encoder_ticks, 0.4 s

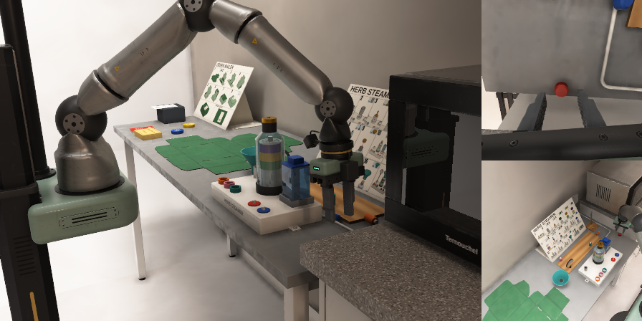R joints 27 46 -23 87 18 46 27, 479 -411 84, 1 -9 -100, 99 15 0, 42. Torso joints 541. Base. Camera -117 -1217 491, 40 87 -28, 90 -43 -4
2352,2576,1789,3042,2253,2572,2356,42,541,0,0,2048

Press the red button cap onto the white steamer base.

2382,2626,1802,3007,2260,2544,2329,42,541,0,0,2048
